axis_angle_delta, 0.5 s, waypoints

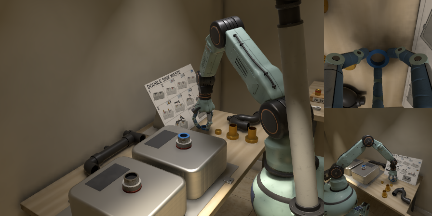R 333 -411 27, 0 0 -100, 67 -74 0, 39, tips 0 -27 147, 23 13 146, -25 14 146. Base. Camera -51 947 725, 38 -84 -39, -92 -39 -5

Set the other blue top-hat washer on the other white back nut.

position: 0.6 9.4 9.2; gripper: 2.4; thumb: 0.0 0.3 -0.1; index: -0.3 -0.3 -0.1; middle: 0.5 -0.3 -0.1
base: 0.0 0.0 0.0
